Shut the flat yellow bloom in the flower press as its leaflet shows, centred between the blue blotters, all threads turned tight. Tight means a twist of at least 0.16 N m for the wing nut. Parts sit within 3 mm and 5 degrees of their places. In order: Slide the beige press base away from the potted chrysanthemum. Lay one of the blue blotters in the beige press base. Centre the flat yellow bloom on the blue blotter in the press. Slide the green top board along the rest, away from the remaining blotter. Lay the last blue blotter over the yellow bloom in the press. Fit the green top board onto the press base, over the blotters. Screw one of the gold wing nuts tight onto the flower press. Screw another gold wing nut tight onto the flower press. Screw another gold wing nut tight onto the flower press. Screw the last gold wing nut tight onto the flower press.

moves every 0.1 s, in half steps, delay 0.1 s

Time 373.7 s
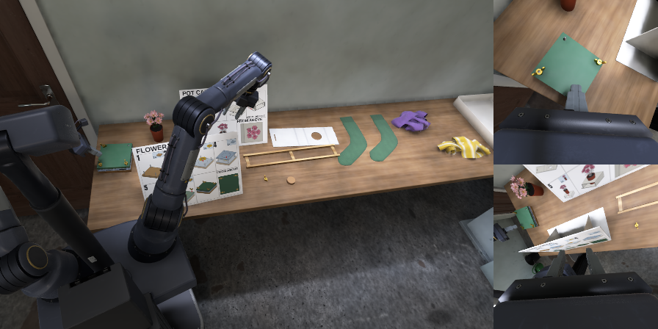C552 R501700462465594495594535499040e474644403 L359769463548586520560484422000e316680384

R589558468501500487500 L499496502484466482500
R585566468501500487500 L499496502482466481500
R579572472501500487500 L499496502482468481500
R573580474501500487500 L499498502482468481500
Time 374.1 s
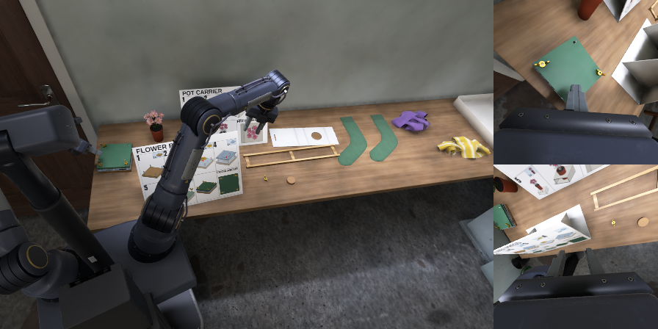C552 R521713456473596496596527499040e478648407 L359768464554581522575466443000e314681384

R564584476501500487500 L499498502481470483500
R556590479501500487500 L500496500480470482500
R549596483501500487500 L499496502480468480500
R542602486503500488500 L499496502479468479500
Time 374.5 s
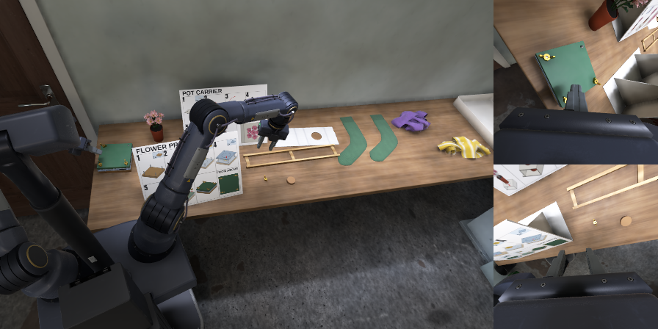C552 R536732451482598497598518500040e483654412 L359768465559577524580448468000e313683384

R533600491503500488500 L499496502479470479500
R525604494501500487500 L499496502479472479500
R517608497501500487500e510540535 L499496502479472479500
R509608500503500488500e508542536 L500496500478472481500
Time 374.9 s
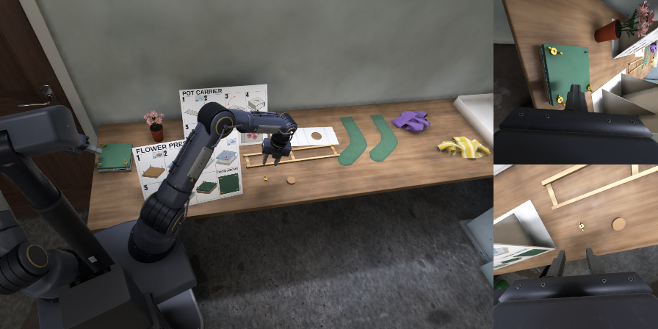C552 R544755449490599498600510500040e488662418 L359767466565571526575433496000e312684384

R504598502503500488500 L500498500480474482500
R499578502502500490500 L500498500482480485500
R497552501503500493500 L498498499487486490500
R498526499 L501498498494492493500
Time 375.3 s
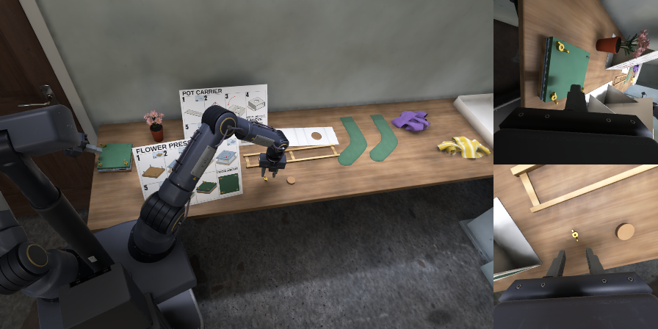C552 R545777450498600499600502500040e490670424 L359767467569567528564426521000e311686384

R498506499501500498500 L499498497499498497500
R498500499
hold
hold
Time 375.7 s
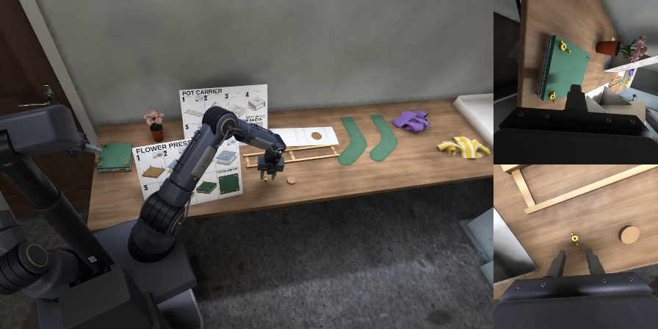C552 R545781450500600500600500500040e490672425 L359767467570566529561424525000e311686384

hold
hold
hold
R499496497
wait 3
R499506506500498500500
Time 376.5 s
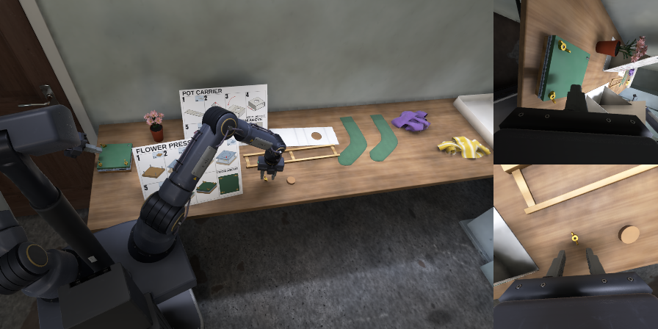C552 R545780450500600500600500500040e490672425 L359767467570566529561425525000e311686384

R500516515500496500490
R499526522500496500500
R497532521500496500500
R499532513
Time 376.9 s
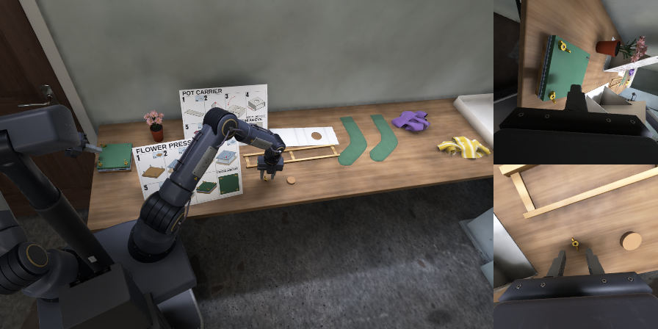C552 R545784453500600500600500502032e491675427 L359767467570566529561425525000e311686384

R499526502
R499518497
R499508497
R501502498
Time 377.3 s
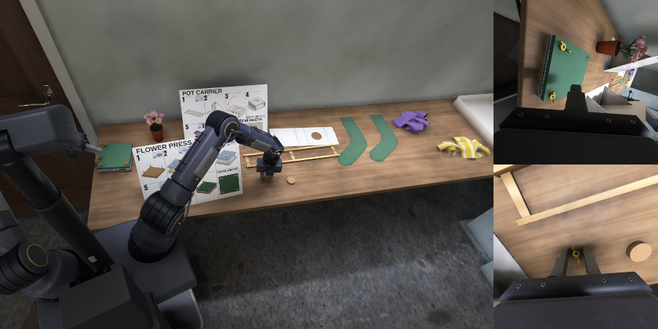C552 R545790455500600500600500503030e492680429 L359767467570566529561425525000e311686384

hold
hold
R499498497500500500470
hold
hold
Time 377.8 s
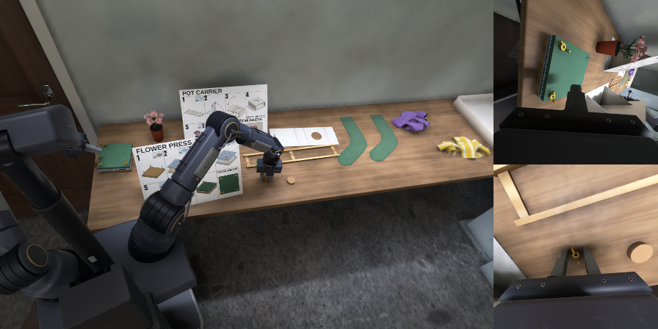C552 R545791455500600500600500503030e493680430 L359767467570566529561425525000e311686384

hold
hold
hold
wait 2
R499490497
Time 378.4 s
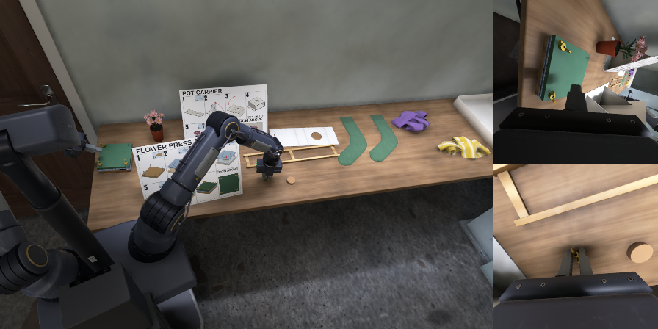C552 R545791455500600500600500503012e493680430 L359767467570566529561425525000e311686384

R499480497 L501500498
R501458498500494500500
R500438500500486500500 L501500498
R501418503500474500500 L503500499
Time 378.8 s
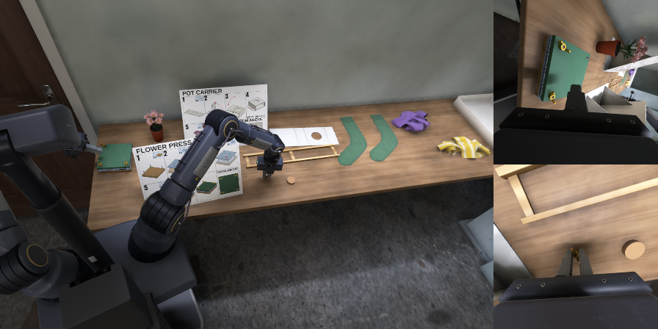C552 R545785455500600500600500506012e492677428 L359767467570566529561425525000e311686384

R501402507500464500500 L503500499
R499392508499458502500 L503500499
R494390508499454502500e481456474 L503502499
R489390510499454502500
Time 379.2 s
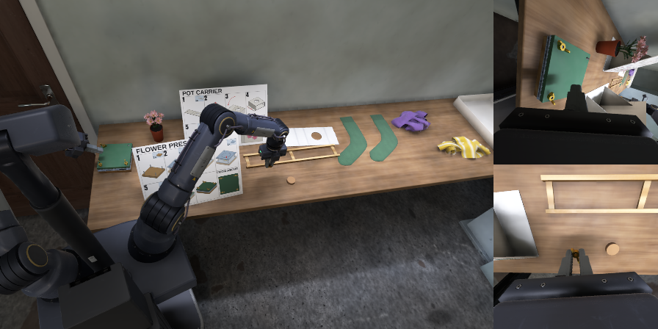C552 R545763457500600499594501534012e489666422 L360768467570566529561425525000e311687384

R482388511499452502500 L503500499
R474394508500454500500 L503500499
R466396511502454501500 L503502497
R455400512501452503500 L501502498
